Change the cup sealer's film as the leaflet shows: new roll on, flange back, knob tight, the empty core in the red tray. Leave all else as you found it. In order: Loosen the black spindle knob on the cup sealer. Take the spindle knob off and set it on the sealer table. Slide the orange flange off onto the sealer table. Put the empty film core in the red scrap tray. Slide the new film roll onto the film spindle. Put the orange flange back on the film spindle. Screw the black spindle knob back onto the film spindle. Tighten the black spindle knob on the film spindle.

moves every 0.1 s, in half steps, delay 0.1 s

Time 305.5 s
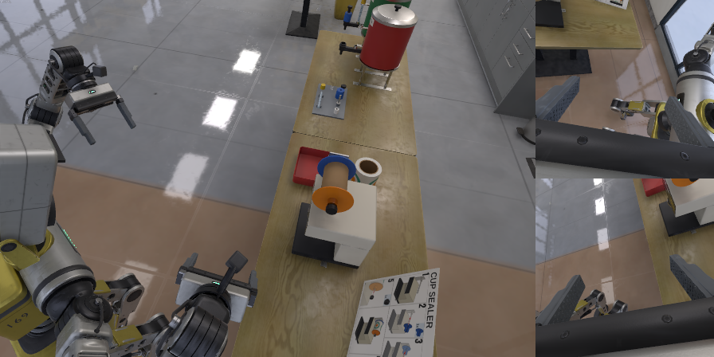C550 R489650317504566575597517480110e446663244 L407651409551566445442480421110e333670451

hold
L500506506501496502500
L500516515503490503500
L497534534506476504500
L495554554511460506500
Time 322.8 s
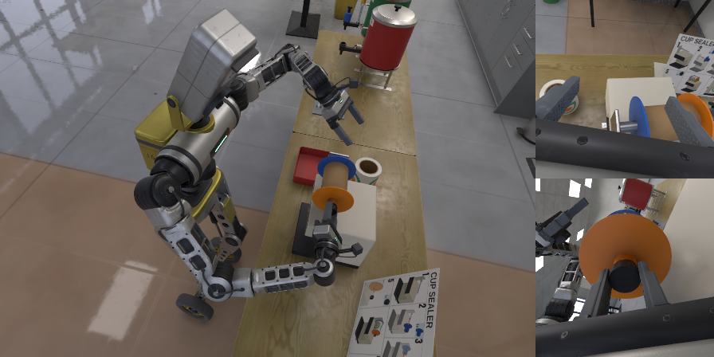C550 R564702392522500598559580487034e481715335 L583669442568564463452500412110e532656529

R500500500477500388500
R500500500477500388500
R500500500477500388500
R500500500477500388500
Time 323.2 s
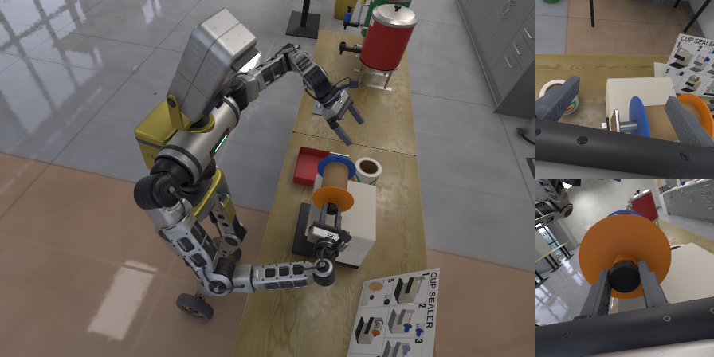C550 R564702392522500598597508478034e481717339 L583669442568564463452500412110e532656529

R500500500477500388500
R500500500477500390500
R500500500477500390500
R500500500477500388500
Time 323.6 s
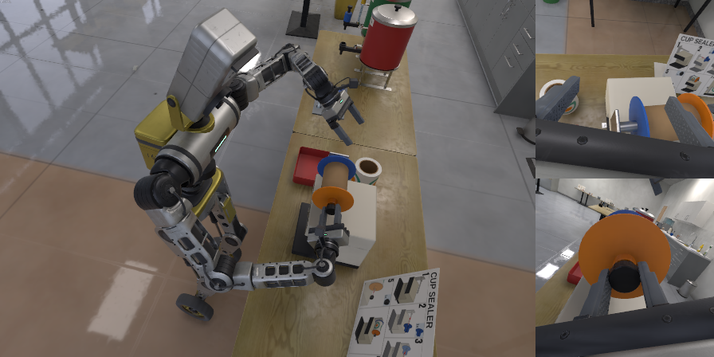C550 R564702392522500598571432484034e481718342 L583669442568564463452500412110e532656529

R500500500477500388500e501508519
R500500500478500392500
R500500500481500408500
R500500500488500446500
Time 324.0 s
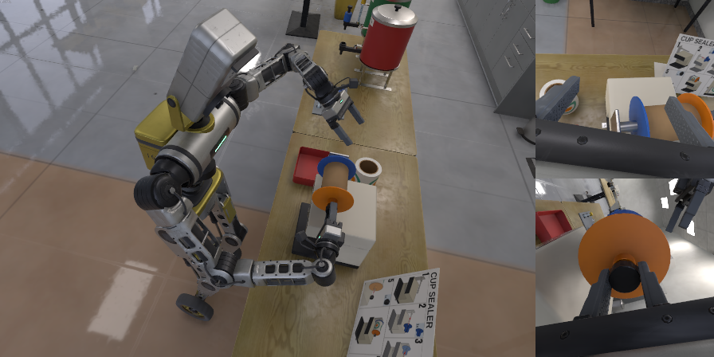C550 R564702392522500598501400500034e482720345 L583669442568564463452500412110e532656529

hold
hold
R500500500500500500510
hold
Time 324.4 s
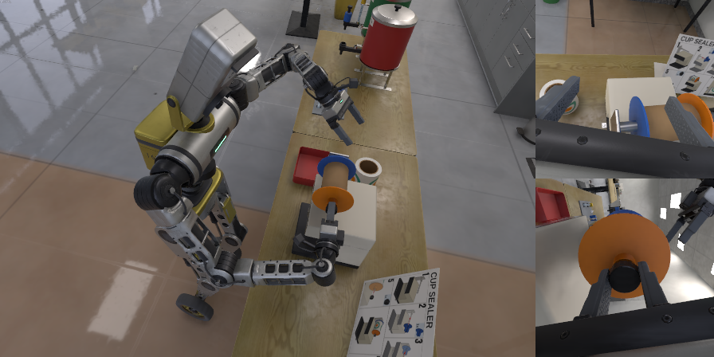C550 R564702392522500597486401503035e482720346 L583669442568564463452500412110e532656529

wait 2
R500500500501500502500
R500500500503500518500
R500500500508500540500
R500500500514500568500
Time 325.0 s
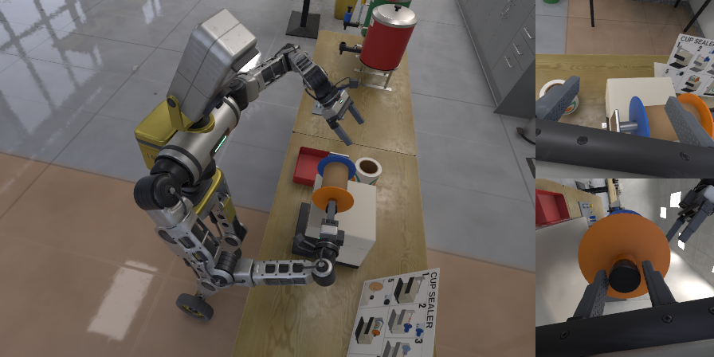C550 R564702392522500597491400502044e482720346 L583669442568564463452500412110e532656529

R500500500520500594500
R500500500523500605500
R500500500523500610500e497498493
R500500500523500612500
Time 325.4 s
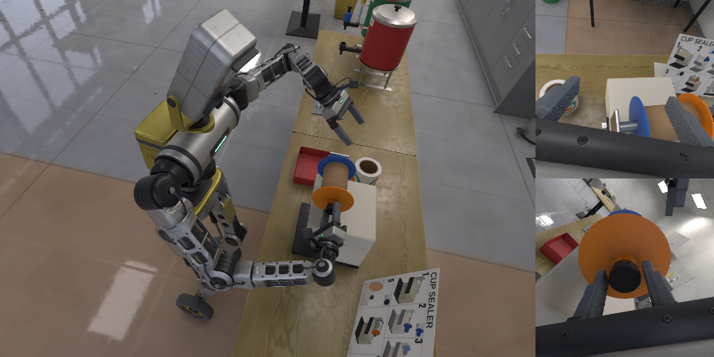C550 R564702392522500598550414488044e482719343 L583669442568564463452500412110e532656529

R500498500523502612500
R499500498523500612500
R500500500523500612500
R500500500523500612500
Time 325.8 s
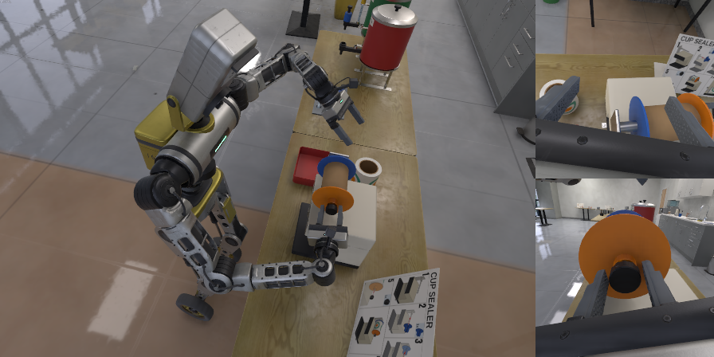C550 R564702392522500598596481478044e481718341 L583669442568564463452500412110e532656529

R500500500523500610500
R499500498523500610500e497494488
R500500500523500612500
R500500500523500612500
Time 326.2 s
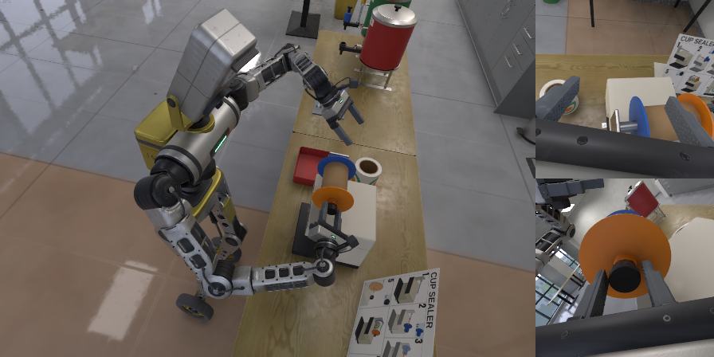C550 R564702392522500598578560482044e481716337 L583669442568564463452500412110e532656529

R500500500523502612500
R500500500523502612500
R500500500523500610500
R500500500523500610500
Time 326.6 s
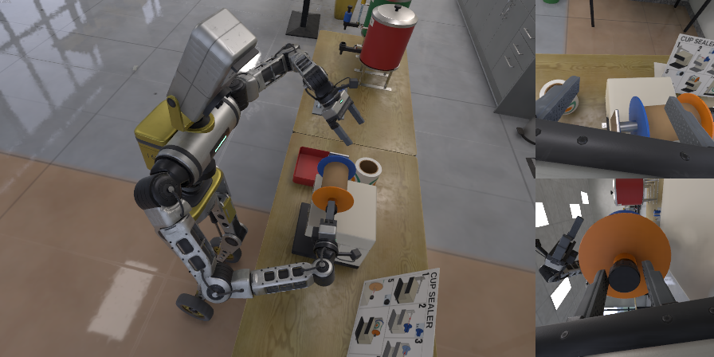C550 R564702392523500597508600498044e480714333 L583669442568564463452500412110e532656529

R500502500523500612500
R500500500523500612500
R499500498523500612500e503488486
R500500500523500610500
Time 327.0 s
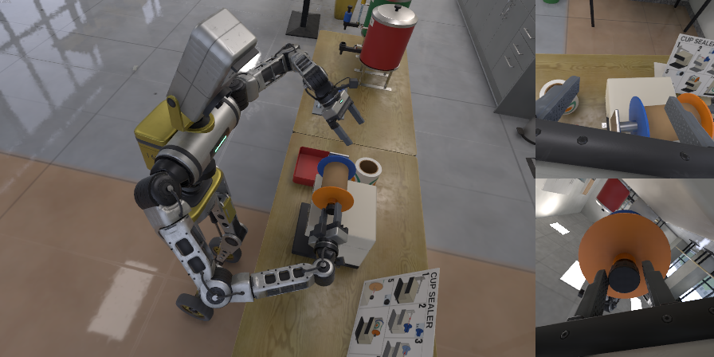C550 R564702392522500597434573515044e480711329 L583669442568564463452500412110e532656529

R500500500523500610500
R500500500523500612500
R500500500523500612500
R500500500523500612500
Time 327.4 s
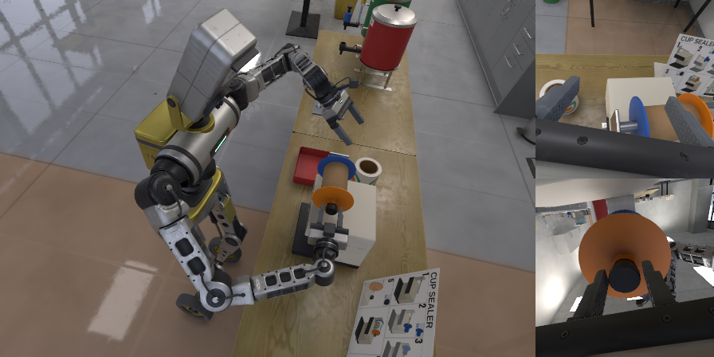C550 R564702392522500597403499522044e481707325 L583669442568564463452500412110e532656529

R500500500523500610500
R499500498523500610500
R499500498523500610500
R500500500521500595500
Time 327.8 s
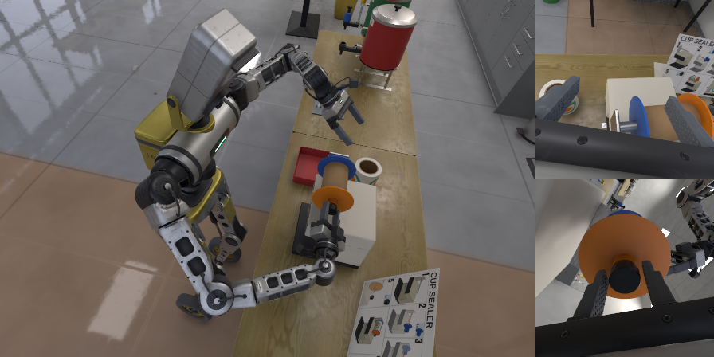C550 R564702392522500598435425515044e481702321 L583669442568564463452500412110e532656529

R501500502516500574500
R500500500510500544500e504482490
hold
hold
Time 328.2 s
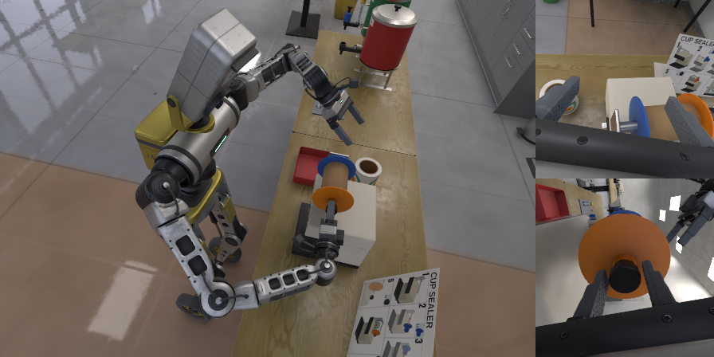C550 R564702392522500598485401503044e482698318 L583669442568564463452500412110e532656529

R500500500500500500500
hold
R500500500500500500460
R500500500499500498460
R500500500500500500490
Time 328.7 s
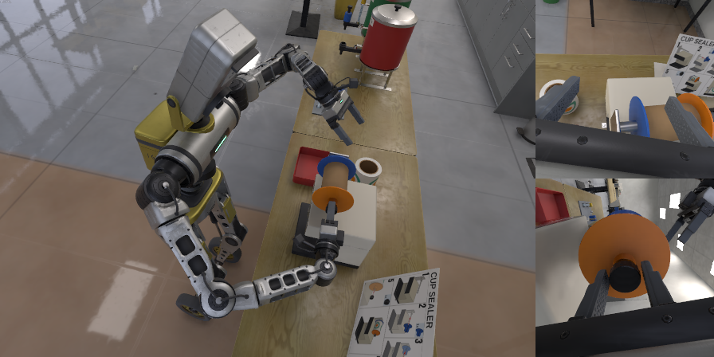C550 R564702392522500598486401503035e482697318 L583669442568564463452500412110e532656529

R500500500500500500490
R500500500500500500490
R500500500495500483500
R500500500492500460500
R500500500486500432500
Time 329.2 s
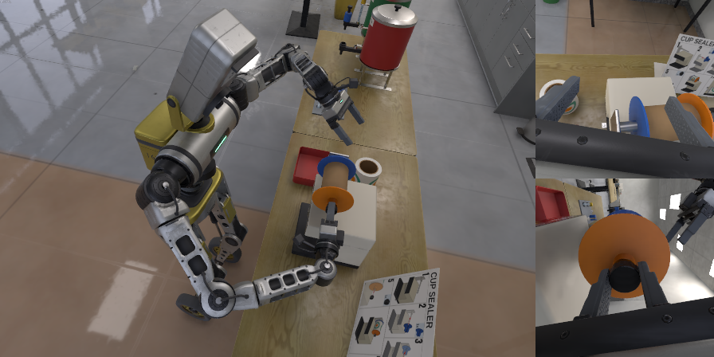C550 R564702392522500598481402504034e482697318 L583669442568564463452500412110e532656529

R500500500480500406500
R500500500476500393500
R500500500477500388500
R500500500477500388500
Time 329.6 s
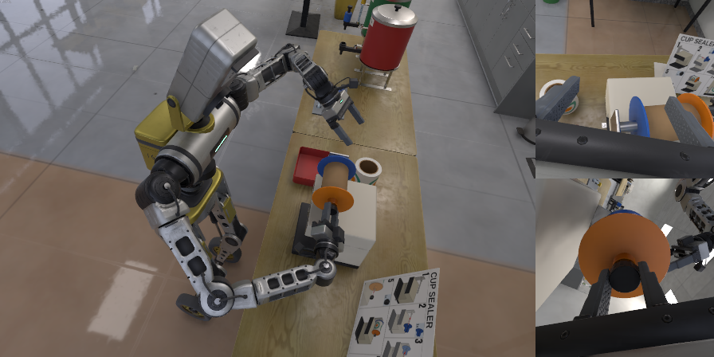C550 R564702392522500598428433516034e481701321 L583669442568564463452500412110e532656529

R500500500477500390500
R500500500477500390500
R500500500477500388500
R500500500477500388500
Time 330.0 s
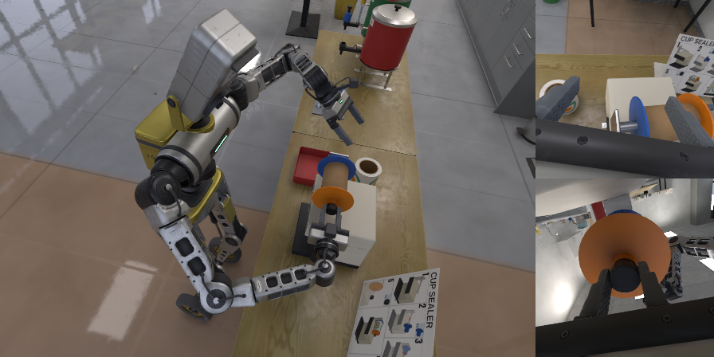C550 R564702392522500598403510522034e481706324 L583669442568564463452500412110e532656529

R500500500477500388500
R500500500477500388500e498522525
R500500500477500388500
R498500501477500390500
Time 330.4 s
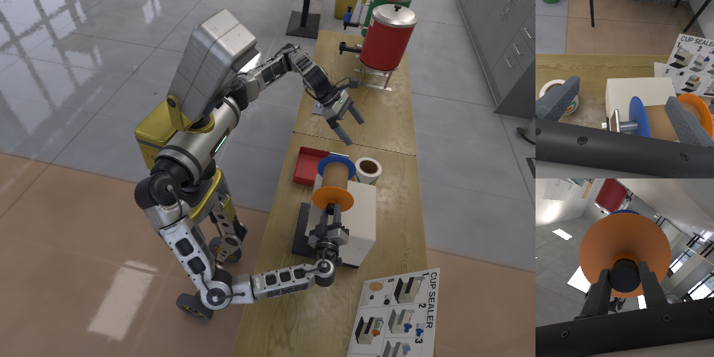C550 R564702392522500598442581513034e481710329 L583669442568564463452500412110e532656529

R498500501477500390500
R498500501477500388500
R498500501477500388500
R500500500477500388500
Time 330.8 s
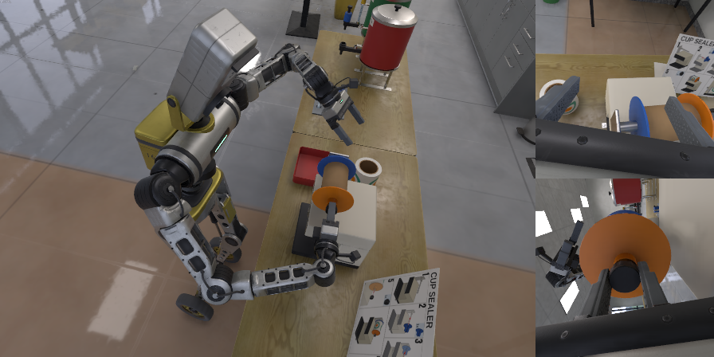C550 R564702391522500598519598496034e480713333 L583669442568564463452500412110e532656529

R500500500477500388500
R500500500477500388500
R500500500477500390500
R500500500477500390500
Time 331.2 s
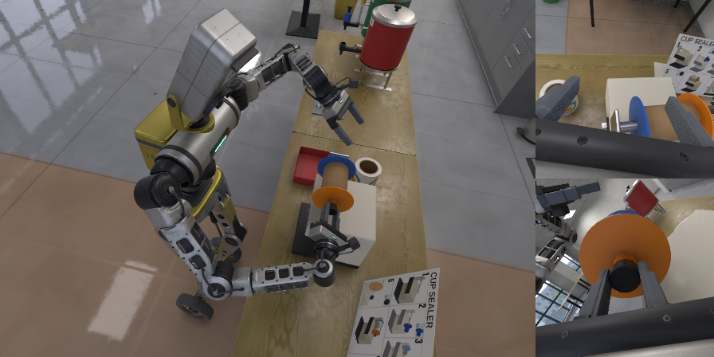C550 R564702391522500598584551481034e481716336 L583669442568564463452500412110e532656529

R500500500477500388500
R500500500477500388500e500512522
R500500500477500388500
R500500500477500388500
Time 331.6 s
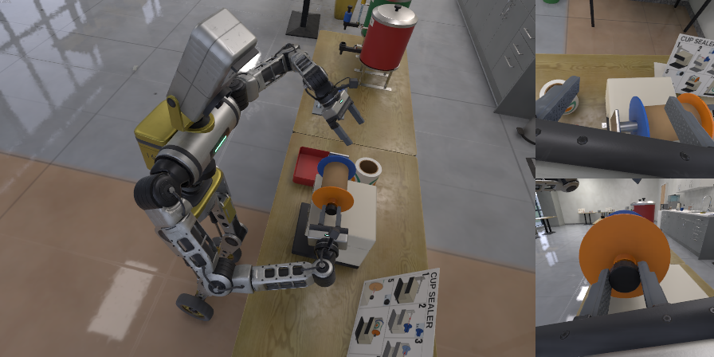C550 R564702391522500598593470479034e481718340 L583669442568564463452500412110e532656529

R500500500477500388500
R500500500477500388500
R500500500477500390500
R500500500479500405500
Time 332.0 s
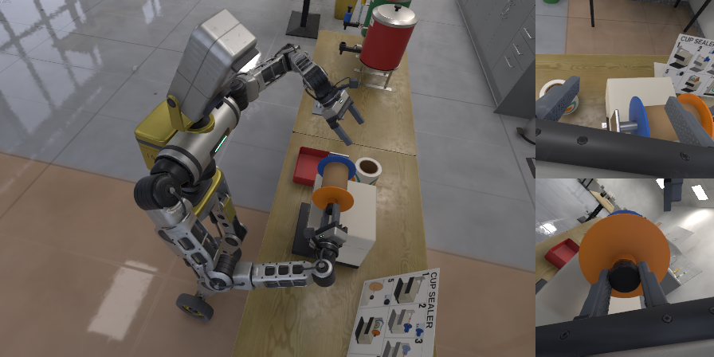C550 R564702391522500598541409491034e482719343 L583669442568564463452500412110e532656529

R500500500484500426500
R500500500490500456500
R500500500497500482500
hold
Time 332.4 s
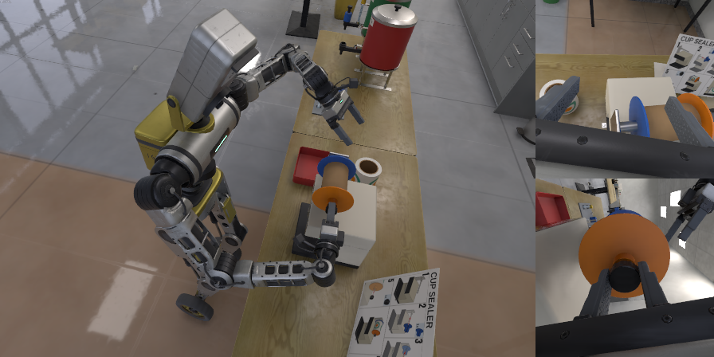C550 R564702391522500598488401503034e482719345 L583669442568564463452500412110e532656529

hold
R500500500500500500510
hold
hold
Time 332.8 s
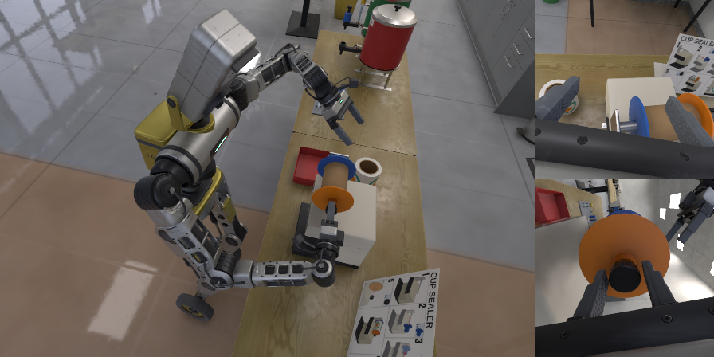C550 R564702391522500598486401503044e482719345 L583669442568564463452500412110e532656529

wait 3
R500500500501500508500
R500500500507500532500
R500500500512500560500e500500500
R500500500517500586500
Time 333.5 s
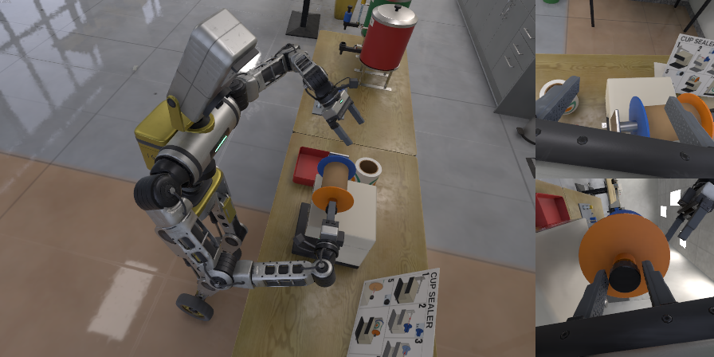C550 R564702391522500598496400501044e482719344 L583669442568564463452500412110e532656529

R500500500521500602500
R500500500523500610500
R500500500523500612500
R500498500523502612500
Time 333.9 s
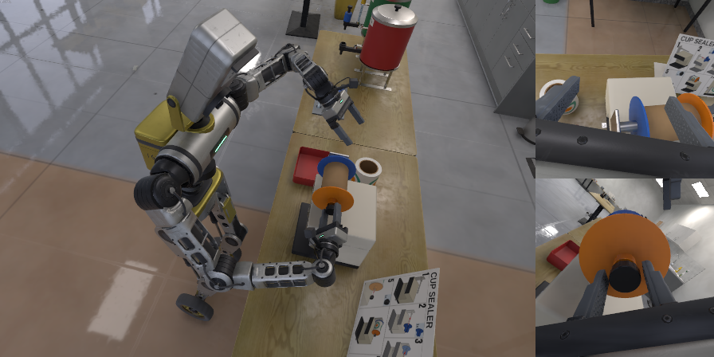C550 R564702391522500598561422486044e481719342 L583669442568564463452500412110e532656529

R500500500523500610500
R500500500523500610500e498494490
R500500500523500612500
R500502500523500612500
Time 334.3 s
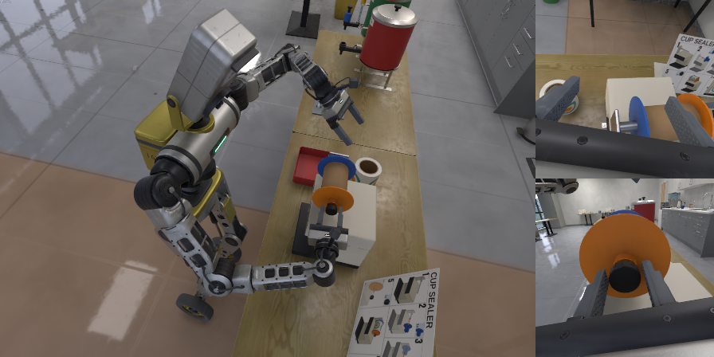C550 R564702391522500598597494478044e481717339 L583669442568564463452500412110e532656529

R499500498523502612500
R500500500523502612500
R500500500523500612500
R500500500523500610500
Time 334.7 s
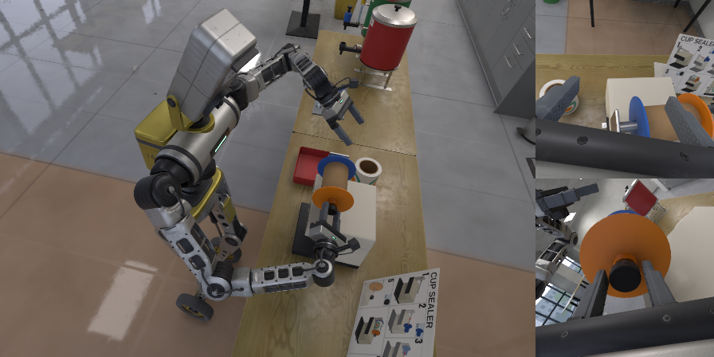C550 R564702391523500597569570484044e480715335 L583669442568564463452500412110e532656529

R500500500523500610500
R500500500523500612500
R500500500523500612500e500490485
R500500500523500610500
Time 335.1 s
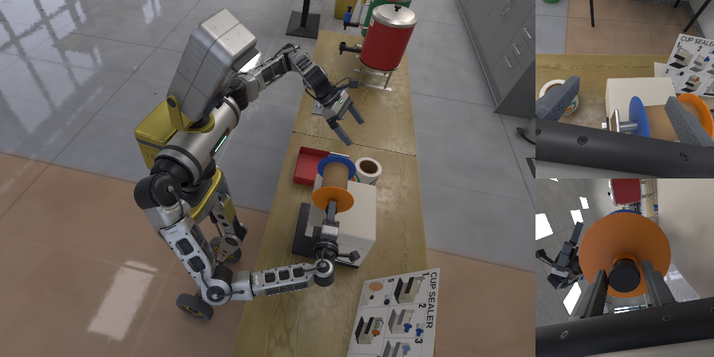C550 R564702391522500598496600501044e480712331 L583669442568564463452500412110e532656529

R500500500523500612500
R499500498523500612500
R500500500523500610500
R500500500523500610500
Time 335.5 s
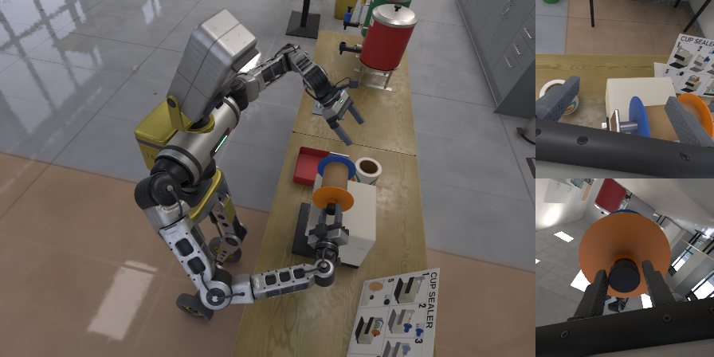C550 R564702391522500598425564517044e480709327 L583669442568564463452500412110e532656529

R502500499523500612500
R500500500523500612500
R500500500523500610500
R499500498523500610500e501482487
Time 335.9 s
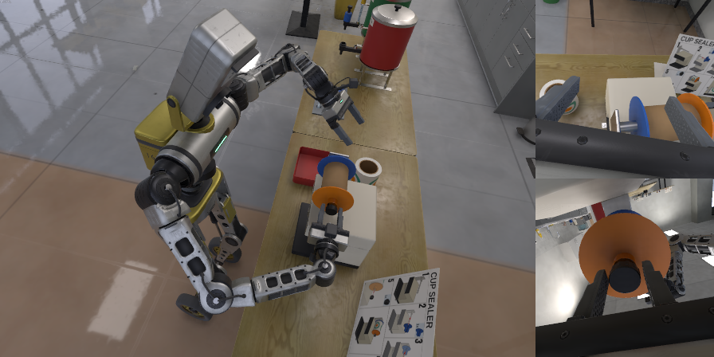C550 R564702391522500598404485522044e481705323 L583669442568564463452500412110e532656529

R499500498523500612500
R500500500523500612500
R500500500521500606500
R500500500518500588500
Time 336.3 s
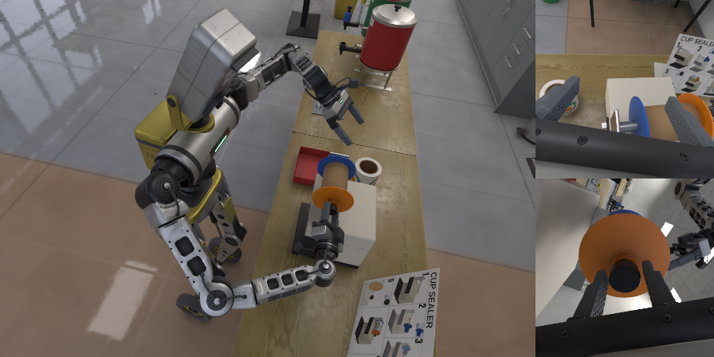C550 R564702391522500598446417512044e481700320 L583669442568564463452500412110e532656529

R500500500514500564500e505474487
R500500500508500534500
hold
hold
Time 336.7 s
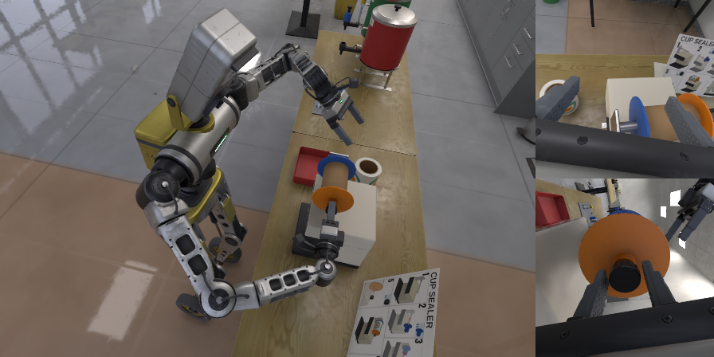C550 R564702391522500597491400502044e482695317 L583669442568564463452500412110e532656529

R500500500499500498460
R500500500499500498460
R500500500500500500490
R500500500500500500490
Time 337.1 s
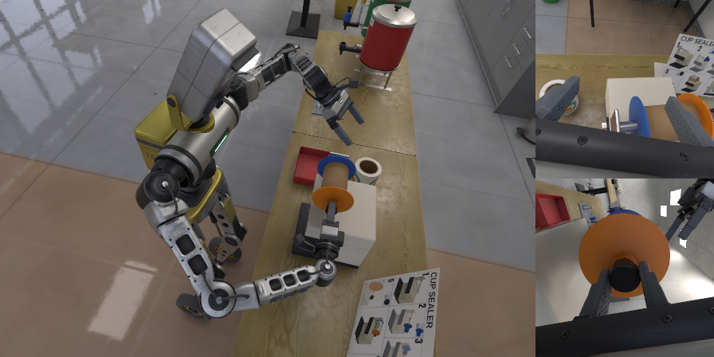C550 R564702391522500597491400502035e482695317 L583669442568564463452500412110e532656529

R500500500499500498490
R500500500496500480500e503494497
R500500500490500456500
R500500500485500428500
R500500500481500404500
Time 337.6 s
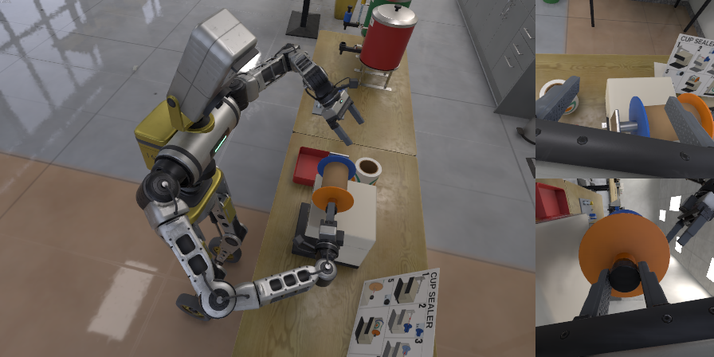C550 R564702391522500597476403506035e483695317 L583669442568564463452500412110e532656529

R500500500478500392500
R500500500477500388500
R500500500477500388500
R500500500477500388500
